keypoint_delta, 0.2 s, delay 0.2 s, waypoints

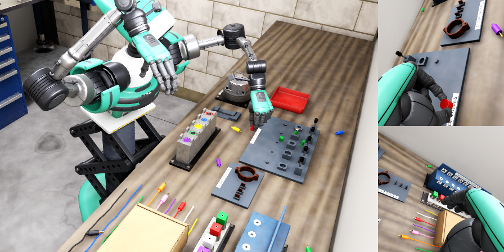R -52 505 933, 0 100 0, 78 0 -62, 96, tips 15 -12 123, 21 106 124, 4 106 125, -13 107 122, -28 104 102. L 300 797 1161, 0 100 0, -24 0 97, 5, tips 15 -32 124, 16 -59 126, 6 -44 68, -10 -40 59, -21 -39 54. Base. Camera 1744, 4 57 82, 100 -7 0

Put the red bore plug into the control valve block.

R499500501t500500500 L448472508505500496497500504t502486496i503513495m500500497r500499498l500500499 B500499500
